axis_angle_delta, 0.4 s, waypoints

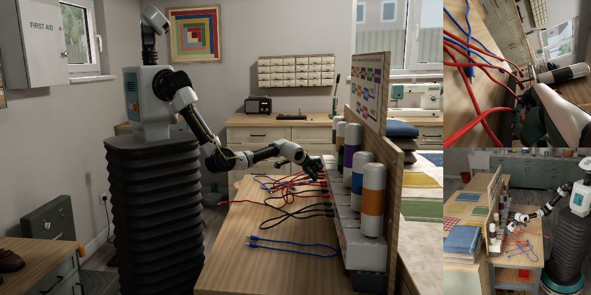R 585 -379 77, 45 -31 -84, 79 57 21, 0, tips 19 37 107, 19 50 108, 7 45 62, -10 44 56, -22 42 51. Base. Camera -635 -1465 593, 54 82 -22, 83 -56 -4

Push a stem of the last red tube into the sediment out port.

position: 1.3 -1.5 0.4; rotation: -0.80 -0.54 -0.27 4.2; thumb: 0.3 2.8 -2.1; index: 0.6 -2.4 -2.2; middle: 0.0 0.0 0.0; ring: 0.0 0.0 0.0; little: 0.0 0.0 0.0
base: 0.0 0.0 0.0
